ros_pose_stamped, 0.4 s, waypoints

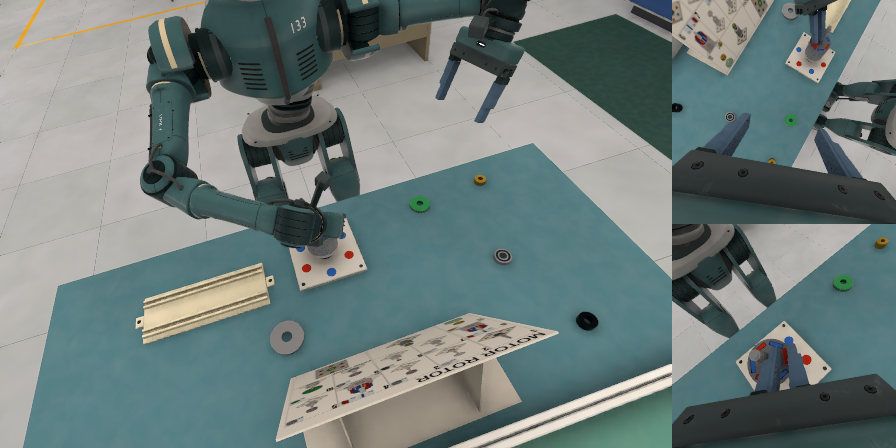R 440 2 968, -55 33 -76, 50 87 1, 12. L 412 302 1159, 13 -40 -91, -95 -31 0, 90. Base. Camera 935 -53 1591, -61 9 -79, 28 95 -11
right_pose: {position: {x: 0.4396, y: 0.0016, z: 0.9677}, orientation: {x: -0.241, y: -0.908, z: -0.093, w: 0.330}}
right_gripper: {position: 0.0115}
left_pose: {position: {x: 0.4116, y: 0.3021, z: 1.1585}, orientation: {x: 0.790, y: -0.574, z: 0.176, w: 0.126}}
left_gripper: {position: 0.0902}
base: {forward: 0.0000, left: 0.0000, turn_left: 0.000}

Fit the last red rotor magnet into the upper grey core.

right_pose: {position: {x: 0.4401, y: 0.0013, z: 0.9682}, orientation: {x: -0.241, y: -0.908, z: -0.093, w: 0.331}}
right_gripper: {position: 0.0000}
base: {forward: -0.0001, left: 0.0000, turn_left: 0.000}
